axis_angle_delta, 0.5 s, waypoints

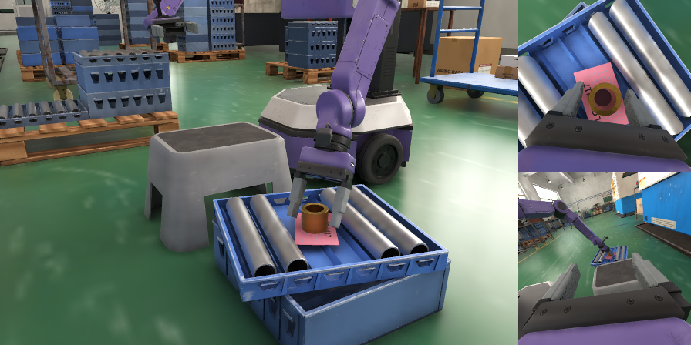R 518 -101 469, 0 100 -7, 100 -1 -8, 94. L 507 577 154, 44 25 -86, 50 -87 0, 74. Camera 928 1144 496, -45 -83 -34, -88 48 -1

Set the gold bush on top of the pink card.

left position: -1.0 -0.6 2.9; rotation: 0.62 0.23 -0.75 0.1
